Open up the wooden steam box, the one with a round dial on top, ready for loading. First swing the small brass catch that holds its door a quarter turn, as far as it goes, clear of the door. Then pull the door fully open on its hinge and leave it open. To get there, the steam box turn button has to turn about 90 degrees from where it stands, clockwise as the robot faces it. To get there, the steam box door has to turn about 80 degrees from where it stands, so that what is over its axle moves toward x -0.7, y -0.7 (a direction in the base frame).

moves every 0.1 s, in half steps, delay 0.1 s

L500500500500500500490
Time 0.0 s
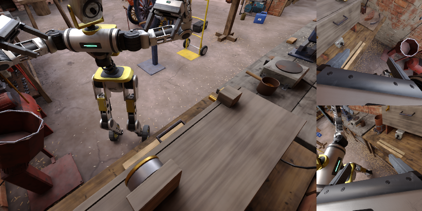C548 R389562382581556517514510401110e308586402 L495563402459563434414496550110e530588477

L513508487501492502500
L535522467504482502487
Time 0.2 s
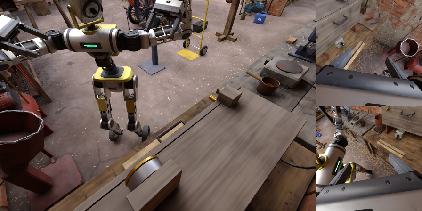C548 R389562382581556517514510401110e308586402 L495563402459563434413496549100e530588477

L552532447507472502500
L562536437508466504486
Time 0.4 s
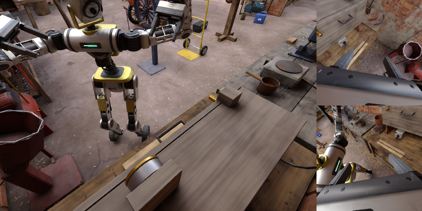C548 R389562382581556517514510401110e308586402 L500566397465564432409494542087e530588478

L562536434507462505500
L561536432505462503486
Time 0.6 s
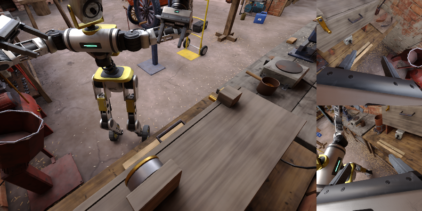C548 R389562382581556517514510401110e308586402 L507570390473566430405491529073e530586478

L560534431505462503500
L558530432505462503487
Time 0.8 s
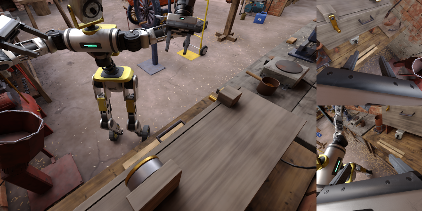C548 R389562382581556516514509401110e308586402 L514574383482567428402489515059e530584477

L554528436505462503500
L550524438504462505500e511496453
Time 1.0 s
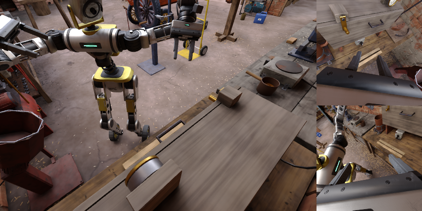C548 R389562382581556516513510401110e308586402 L520577375491569428401488501046e531582474

L549520442504462505500
L547520447504462505500
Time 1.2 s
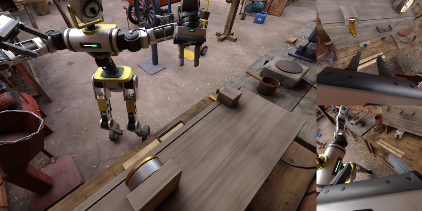C548 R389562382581556516513509401110e308586402 L525580369500570428402486486046e532582469

L542518453503462503500
L538518458504462502500
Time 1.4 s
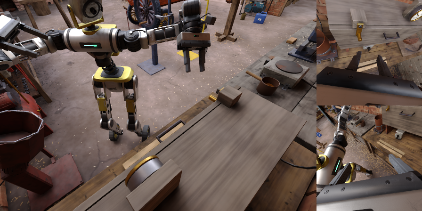C548 R389562382581556516513509401110e307586402 L530582363509571430405484472046e533582463

L535518464504462502500
L530516468503462503500
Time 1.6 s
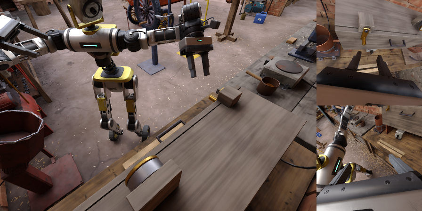C548 R389562382581556516513509401110e307586402 L534584359518572433410484459046e533583457

L524514473503466503500
L522516477503470503500
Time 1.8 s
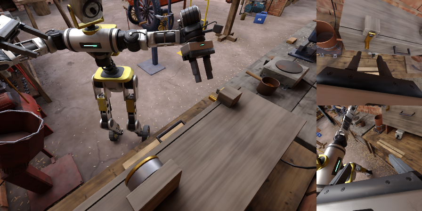C548 R389562382581556516513510401110e307586402 L537586355526573437417483446046e533586450

L515514483501480502500
L506508492
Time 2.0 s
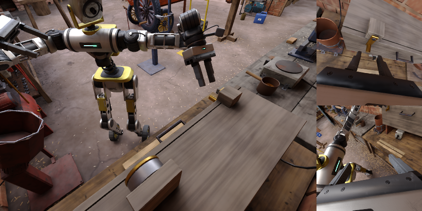C548 R389562382581556517513510401110e307586402 L540587353531574441424483438046e533589443

hold
hold
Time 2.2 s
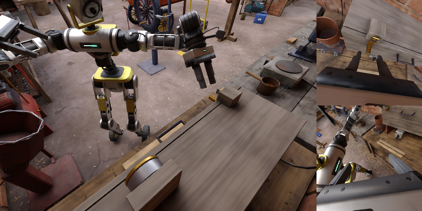C548 R389562382581556517513510401110e307586402 L540588352532574441425483437046e532590441

hold
hold
L500500500
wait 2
L507518489500500500496
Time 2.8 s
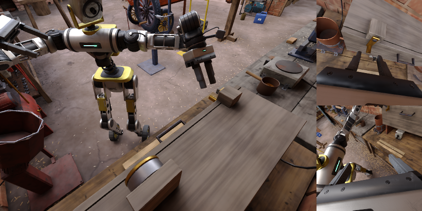C548 R389562382581556517514510401110e307586402 L540588352532574441424483437046e533590442

L511534478500500500492
L516540472
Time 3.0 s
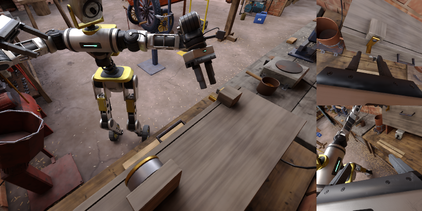C548 R389562382581556517514509401110e308586402 L541589351532574441424483437042e533590442

L516540472
L513532474
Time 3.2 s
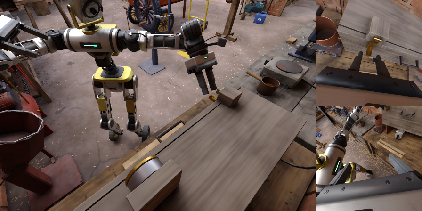C548 R389562382581556517514510401110e308586402 L542594348532574441424483437038e533591442

L510522481
L505514491
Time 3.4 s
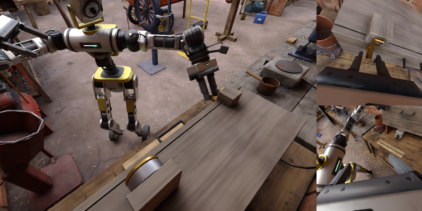C548 R389562382581556517514510401110e308586402 L544598345532574441424483437038e532592441

L500504497500500500497
L500498500500500500497
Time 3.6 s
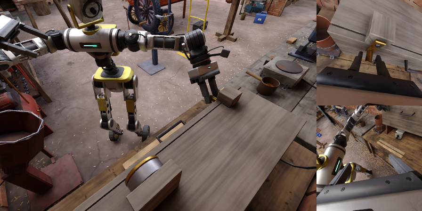C548 R389562382581556517514510401110e308586402 L544599344532574441424483437038e532592440

L500498500500500500462
hold
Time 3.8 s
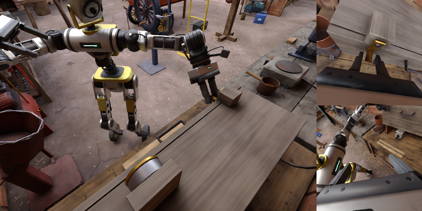C548 R389562382581556517514510401110e308586402 L544599344532574441424483437035e532592440

hold
hold
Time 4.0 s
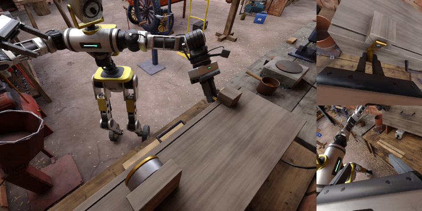C548 R389562382581556517514510401110e308586402 L545599344532574442424483437017e532592440

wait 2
L510496510500500497500
L522492521505500493500
L535484531510500487500
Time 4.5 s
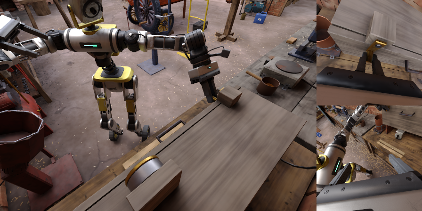C548 R389562382581556517514510401110e308586402 L545599344533574442424484437017e532592440

L543474537513500484500
L539466535516500479500
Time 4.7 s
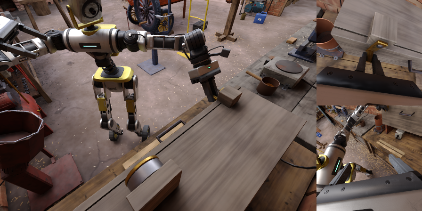C548 R388563381581556517514510401110e307586402 L547599346536575445424490436018e532592441

L530466527523500474500
L527458524523498471500
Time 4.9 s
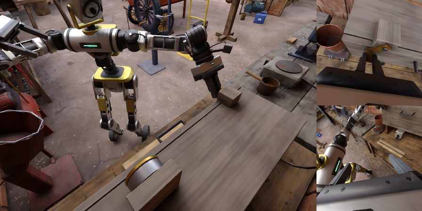C548 R389562382581556517514510401110e308586402 L550597349542575450423500436017e532593438

L525456521521500472500
L518456516521500472500
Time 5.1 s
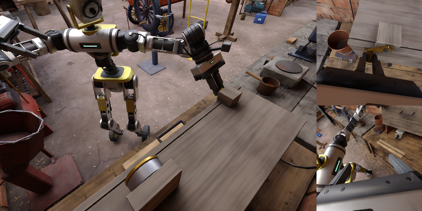C548 R389562382581556517514510401110e308586402 L552594350551575458424515436018e530595433

L514460511522500470500
L509464508522500470500e491488474
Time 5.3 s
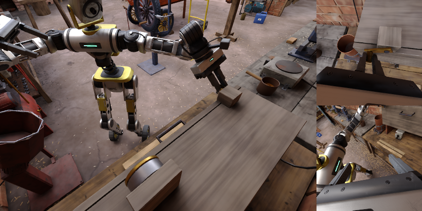C548 R389562382581556517514510401110e308586402 L553591352558573464426528439018e529595428

Re498500501 L507466505522502470500e493480482
Re497500503 L504468502523502471500e493478485
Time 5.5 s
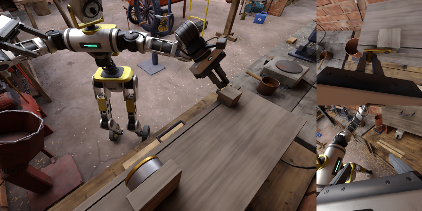C548 R389562382581556517514510401110e308586402 L554588352566569471430542442017e527594425

Re497500503 L503472500521500472500e494478487
L503478500512500483500
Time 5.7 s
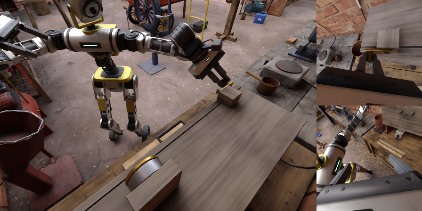C548 R389562382581556517513510401110e307586402 L554585352573564477436555447017e527592423

hold
L503484500501502494500
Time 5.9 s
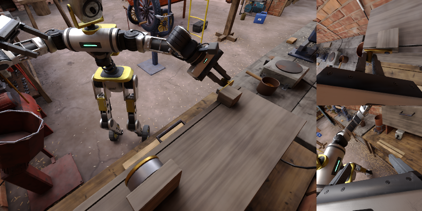C548 R389562382581556517514510401110e307586402 L554584352577561480439561449017e526590422

hold
hold
L501484502499502496523
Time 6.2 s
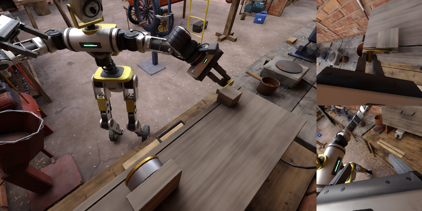C548 R389562382581556517514510401110e307586402 L554584352577561481439562450017e526590422

L497482503
L480490511505506496500e502490509
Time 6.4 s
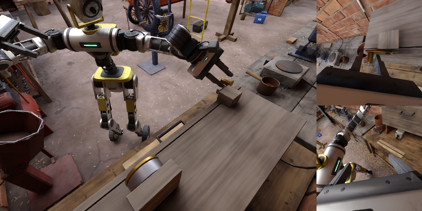C548 R389562382581556517514510401110e307586402 L554582353578560480440562449040e526590422

L464492513510510497500e504478515
L452492511516518500500e505468519
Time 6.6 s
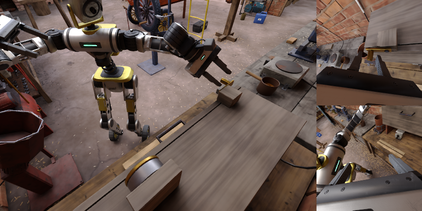C548 R389562382581556517513510401110e307586402 L551582354578559479439564452040e526589423

L448496503521524501500e502466512
L444502494523526500500e497464503
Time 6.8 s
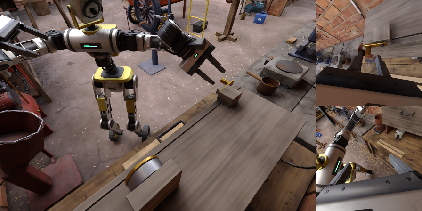C548 R389562382581556517514510401110e307586402 L546581355576560477436566461040e527586424

L438506481524528498500e491464492
L431508469523528500500e484472477
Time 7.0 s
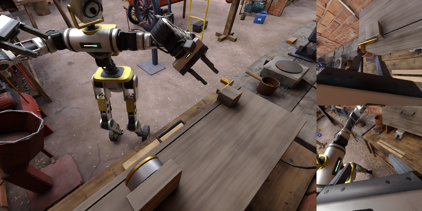C548 R389562382581556517514510401110e307586402 L539581353574562475433570474040e527582425

L426512460523528500497e477478462
L422516452522526498500e471478454
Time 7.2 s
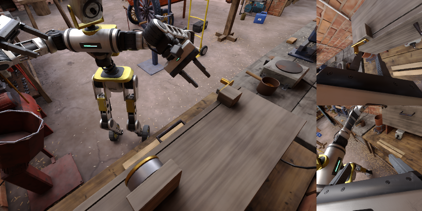C548 R389562382581556517514509401110e307586402 L531582350572564472431572488040e525579423

L422518445522528498500e466484448
L421518438522528498500e459488443
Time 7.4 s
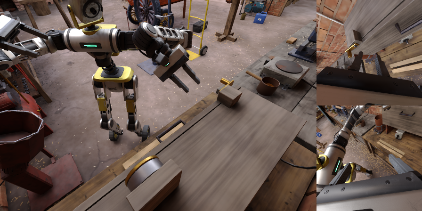C548 R389562382581556517514509401110e307586402 L523584344570565471432573501037e522576418

L421520435522528498500e455486444
L429522434520528496500e454488450
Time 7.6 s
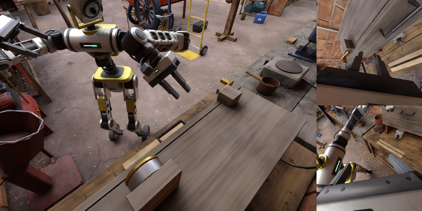C548 R389562382581556517514510401110e307586402 L514586337567567469433573515037e517575411

L438524437520530496497
L449522441520530496500
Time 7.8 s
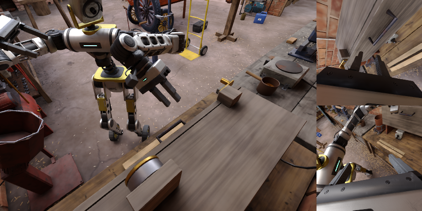C548 R389562382581556517514510401110e307586402 L506588330565569467437572528037e512573405

L461524446517530496500
L476524455516530495500
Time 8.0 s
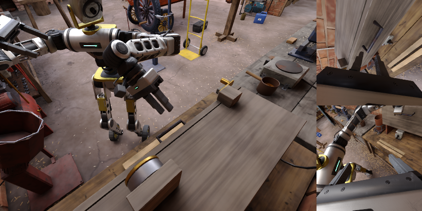C548 R389562382581556517513510401110e307586402 L501591324562571466442571540034e507573401

L493524462516528495496
L512530470512518496500
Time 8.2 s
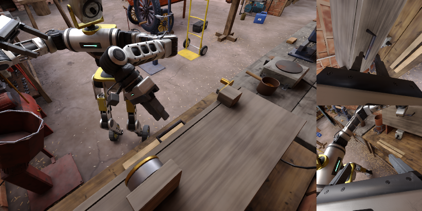C548 R389562382581556516513510401110e307586402 L499594319560572464448569551030e504573398

L524536475506508498500
L528536480
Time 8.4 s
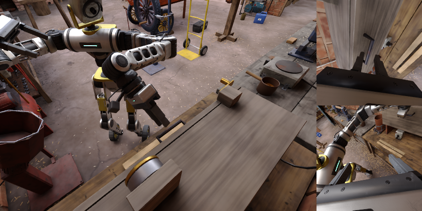C548 R389562382581556516513509401110e307586402 L501597316559572463452567556030e503574397

L526528484
L515516493
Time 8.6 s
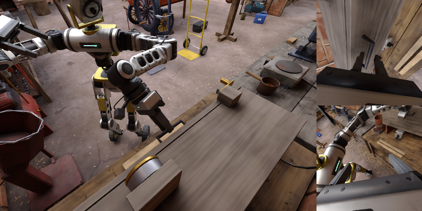C548 R389562382581556517513510401110e307586402 L504601314559572463453567557030e504576397

L504506499498500501497
L500500500498500501497
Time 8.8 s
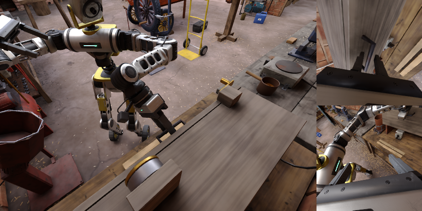C548 R389562382581556517514510401110e307586402 L505603313559572463453567557030e504577397

L499498498500500500472
hold
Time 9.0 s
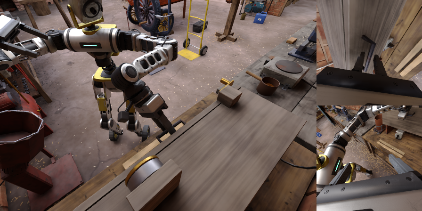C548 R389562382581556517514509401110e307586402 L505603313558572463452567557013e504577397

hold
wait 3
L481508521494500492500
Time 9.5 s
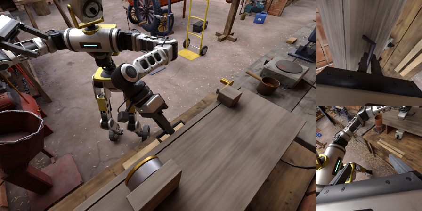C548 R389562382581556517514510401110e307586402 L505602313558572463452567557012e504577397

L464518542486500486500
L455530552485498484500
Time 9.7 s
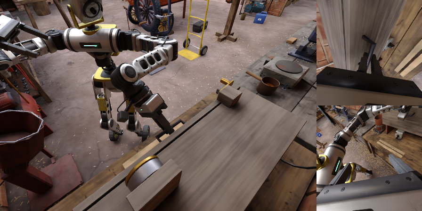C548 R389562382581556517514510401110e307586402 L504603315560570461454570555012e505577398

L453540553485498484500
L455550552483498483500
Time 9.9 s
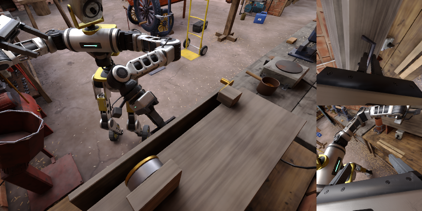C548 R389562382581556517514510401110e307586402 L499606320565563457459577549012e508579400

L458556550482498484500e502514499
L463562543482498484500e491498492
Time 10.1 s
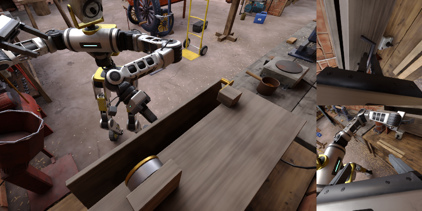C548 R389562382581556517514510401110e307586402 L494611326569555453464583543012e510582401

L468566536480498482500e478488482
L474572531480498482500e464488472
